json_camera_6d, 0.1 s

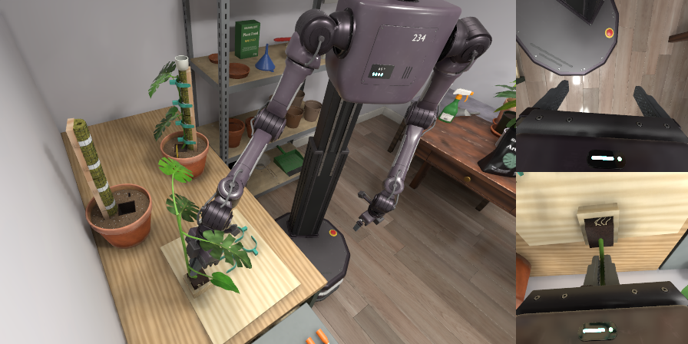R -189 284 813, -40 82 42, 60 58 -56, 7. L 494 229 1281, -1 52 85, 85 -45 28, 110. Base. Camera 1665, 8 -73 -68
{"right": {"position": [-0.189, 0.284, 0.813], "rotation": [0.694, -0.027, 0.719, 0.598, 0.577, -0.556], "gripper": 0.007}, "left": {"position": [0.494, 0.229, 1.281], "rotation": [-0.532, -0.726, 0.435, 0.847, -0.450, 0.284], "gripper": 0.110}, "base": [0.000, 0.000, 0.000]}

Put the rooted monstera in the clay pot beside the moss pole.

{"right": {"position": [-0.188, 0.272, 0.802], "rotation": [0.695, -0.028, 0.719, 0.598, 0.578, -0.556], "gripper": 0.005}, "left": {"position": [0.494, 0.229, 1.281], "rotation": [-0.532, -0.726, 0.435, 0.847, -0.450, 0.284], "gripper": 0.110}, "base": [0.000, 0.000, 0.000]}
